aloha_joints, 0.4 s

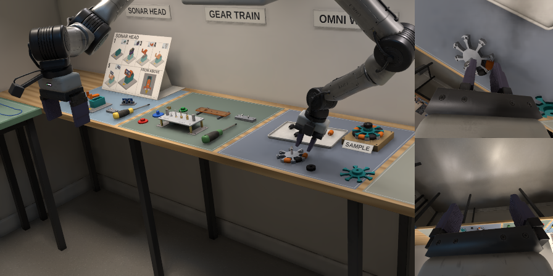R joints 59 6 -52 63 47 -101 41, 630 -55 1204, 0 0 -100, 0 -100 0, 94. L joints -15 44 -92 100 -33 -41 -59, -91 156 870, 8 -34 -94, -17 92 -35, 30. Torso joints 730. Base. Camera 1293 938 1600, -69 -60 -39, -61 78 -11
[-0.270, 0.761, -1.604, 1.750, -0.572, -0.707, -1.022, 0.32, 1.035, 0.111, -0.907, 1.096, 0.813, -1.771, 0.719, 1.00, 0.730, 0.000, 0.000, 0.000]

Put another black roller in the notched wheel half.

[-0.343, 0.605, -1.690, 1.759, -0.540, -1.047, -1.240, 0.36, 1.035, 0.111, -0.907, 1.096, 0.813, -1.772, 0.719, 1.00, 0.730, 0.000, 0.000, 0.000]
